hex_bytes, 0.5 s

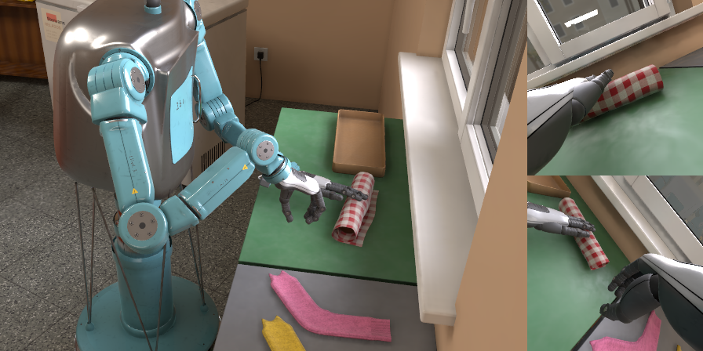R 110 837 1146, -1 100 0, 99 1 15, 25, tips 15 27 125, 21 67 125, 4 67 125. L 201 957 1312, 38 82 -43, -88 46 10, 30, tips 56 -104 75, 26 -143 97, 4 -154 102. Base. Camera 955, 2 54 84, 100 -4 0

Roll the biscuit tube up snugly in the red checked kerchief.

800800800800800800BAB8008008008008008008008008007F659B9B7800800800B13800800800800800800800800800800800800
